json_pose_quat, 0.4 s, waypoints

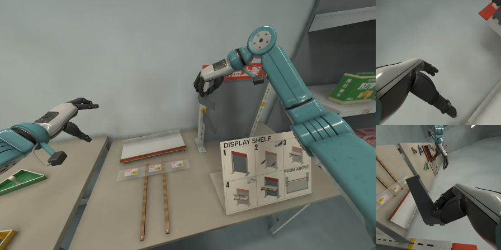R 611 -178 413, 47 9 -88, 8 99 15, 0, tips 17 40 123, 22 52 125, 4 57 124. L 582 231 353, 68 -19 -71, -68 18 -71, 96, tips 15 12 123, 21 -106 124, 4 -106 125. Base. Head -12 35. Camera 167 -19 589, 80 -17 -57, -21 -98 0
{"right": {"position": [0.611, -0.178, 0.413], "rotation": [0.241, 0.058, 0.967, 0.061], "gripper": 0.000, "thumb": [0.017, 0.040, 0.123], "index": [0.022, 0.052, 0.125], "middle": [0.004, 0.057, 0.124]}, "left": {"position": [0.582, 0.231, 0.353], "rotation": [0.231, -0.561, 0.734, -0.305], "gripper": 0.096, "thumb": [0.015, 0.012, 0.123], "index": [0.021, -0.106, 0.124], "middle": [0.004, -0.106, 0.125]}, "base": [0.000, 0.000, 0.000], "head": [-0.209, 0.610]}

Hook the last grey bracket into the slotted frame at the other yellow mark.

{"right": {"position": [0.611, -0.177, 0.414], "thumb": [0.019, 0.054, 0.117], "index": [0.020, 0.041, 0.120], "middle": [0.004, 0.055, 0.123]}, "base": [-0.006, -0.126, -0.001]}
